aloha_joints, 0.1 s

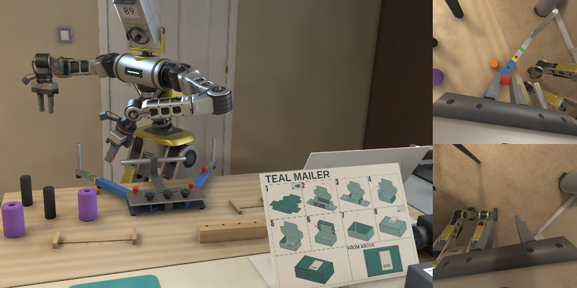R joints 58 74 -48 125 89 -104 33, 341 -310 213, 0 0 -100, 25 -97 0, 43. L joints 67 74 -80 121 93 -56 -22, 388 213 139, 17 -46 -87, -90 -43 5, 20. Torso joints 419. Base. Camera 1321 1546 670, -72 -64 -28, -67 74 4
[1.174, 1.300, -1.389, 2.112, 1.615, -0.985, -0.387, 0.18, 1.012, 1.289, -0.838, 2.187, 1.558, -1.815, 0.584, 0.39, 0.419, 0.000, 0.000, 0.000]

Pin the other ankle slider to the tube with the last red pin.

[1.107, 1.207, -1.401, 2.089, 1.599, -0.892, -0.524, 0.00, 1.012, 1.289, -0.838, 2.188, 1.558, -1.815, 0.585, 0.39, 0.419, 0.000, 0.000, 0.000]
